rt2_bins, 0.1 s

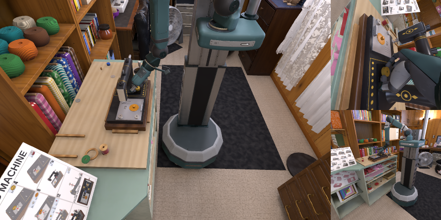R 245 -409 957, -22 -27 -94, 76 -64 1, 17, tips 15 25 107, 19 69 108, 7 45 66. Base. Camera 954 -258 1606, -66 0 -75, -2 100 2

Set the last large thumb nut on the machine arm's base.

0 128 127 128 128 128 128 219 125 130 128 131 127 128 128 128 128 128 128 128
